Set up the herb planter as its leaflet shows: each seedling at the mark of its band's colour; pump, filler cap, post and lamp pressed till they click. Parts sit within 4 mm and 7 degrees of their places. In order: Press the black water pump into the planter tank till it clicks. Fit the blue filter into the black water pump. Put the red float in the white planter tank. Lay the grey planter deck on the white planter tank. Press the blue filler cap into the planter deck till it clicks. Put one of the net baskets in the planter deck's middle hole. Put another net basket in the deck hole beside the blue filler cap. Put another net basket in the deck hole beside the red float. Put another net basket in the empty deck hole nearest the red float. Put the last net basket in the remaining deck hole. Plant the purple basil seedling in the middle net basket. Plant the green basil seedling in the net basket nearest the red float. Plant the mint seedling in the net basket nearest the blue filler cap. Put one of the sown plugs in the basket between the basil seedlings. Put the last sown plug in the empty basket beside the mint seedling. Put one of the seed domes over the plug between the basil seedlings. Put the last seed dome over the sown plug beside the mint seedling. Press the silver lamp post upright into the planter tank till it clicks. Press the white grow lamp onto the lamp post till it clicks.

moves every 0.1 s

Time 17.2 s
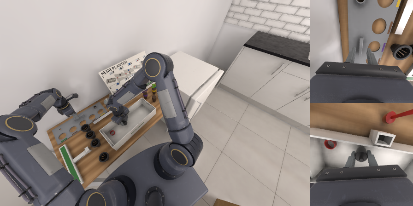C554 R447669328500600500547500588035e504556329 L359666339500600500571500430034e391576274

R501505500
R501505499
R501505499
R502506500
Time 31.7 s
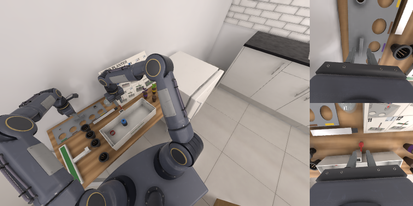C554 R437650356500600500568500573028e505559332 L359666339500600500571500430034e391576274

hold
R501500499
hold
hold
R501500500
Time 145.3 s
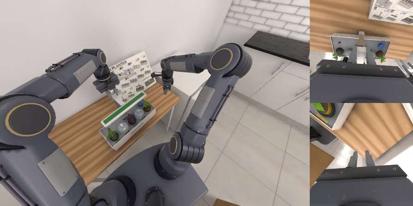C554 R519642376500600500496500600024e557545318 L441616344503600497568500573027e435543268

L501505498
L500506497
L500506497
L501506498
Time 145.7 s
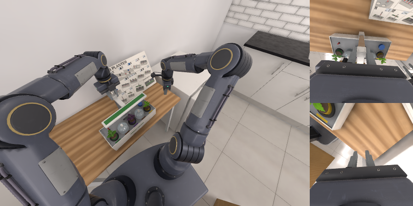C554 R519642376500600500496500600024e557545318 L441618344503600497568500573027e434543269

L501506498
L501506497
L501506497
hold
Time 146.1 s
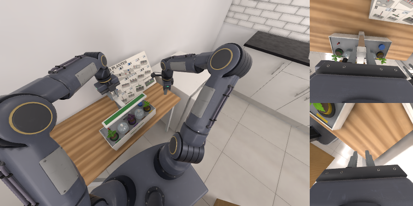C554 R519642376500600500496500600024e557545318 L441619344504600496568500573027e434544270

hold
L501503498500500500500
L501500498500500500516
L500499498
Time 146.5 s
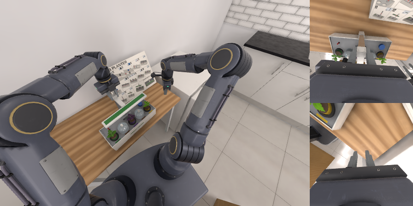C554 R519642376500600500496500600024e557545318 L441619344504600496568500573027e434544270

hold
hold
L499498499
L499490499
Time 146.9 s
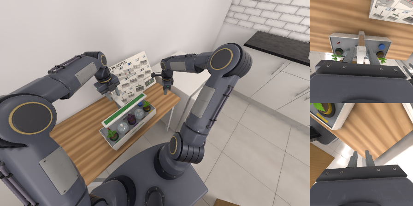C554 R519642376500600500496500600024e557545318 L441618344504600496568500573043e434544270

L499480498
L498471492
L497467483500500500537
L496468470
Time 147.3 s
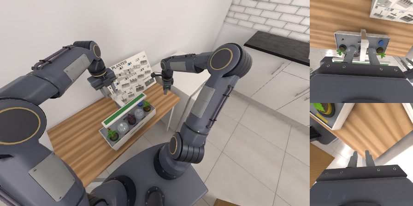C554 R519642376500600500496500600024e557545318 L440606339504600496568500573043e434541265

L495472460
L495475457
L496479461
L497484470
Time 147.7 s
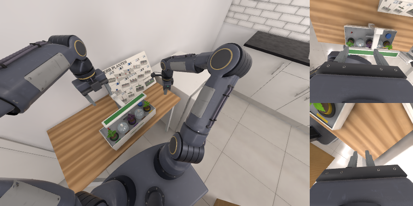C554 R519642376500600500496500600024e557545318 L439595323504600497568500573080e430534248

L498490482
L499495491
hold
hold
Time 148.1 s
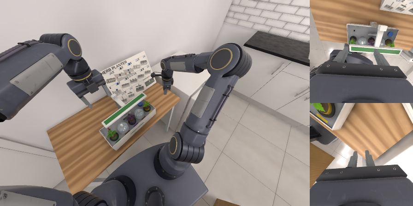C554 R519642376500600500496500600024e557545318 L438594319504600496568500573080e429532243

hold
hold
hold
hold
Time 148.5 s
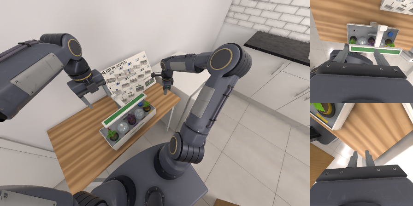C554 R519642376500600500496500600024e557545318 L438594320504600496568500573080e430533243

hold
hold
hold
hold
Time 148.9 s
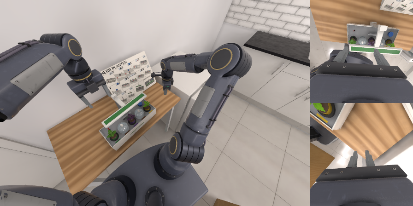C554 R519642376500600500496500600024e557545318 L438594320504600496568500573080e430533243

done
